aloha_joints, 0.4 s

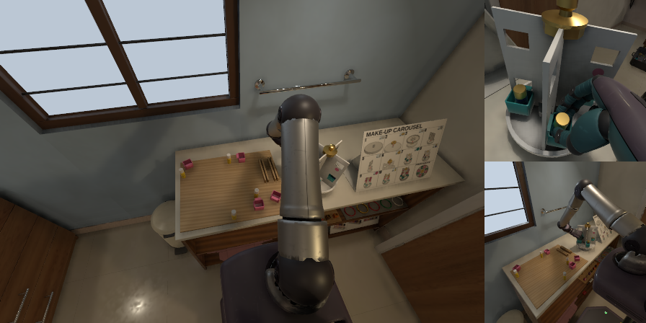R joints 14 64 1 74 134 -76 2, 517 -273 114, 10 -48 -87, -93 -35 9, 17, tips 15 30 124, 23 62 125, 6 62 125, -10 40 64, -21 39 58. Torso joints 793. Base. Head -11 52. Camera 17 138 852, 60 -12 -79, -20 -98 0
[0.239, 1.124, 0.024, 1.289, 2.331, -1.320, 0.028, 0.17, 0.015, 0.030, 0.124, 0.023, 0.062, 0.125, 0.006, 0.062, 0.125, -0.010, 0.040, 0.064, -0.021, 0.039, 0.058, 0.793, 0.000, 0.000, 0.000, -0.199, 0.908]

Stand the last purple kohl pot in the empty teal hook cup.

[0.245, 1.045, 0.033, 1.317, 2.334, -1.359, -0.006, 0.02, 0.016, 0.037, 0.122, 0.024, 0.059, 0.124, 0.006, 0.058, 0.124, -0.010, 0.040, 0.061, -0.021, 0.039, 0.055, 0.793, 0.000, 0.000, 0.000, -0.196, 0.908]
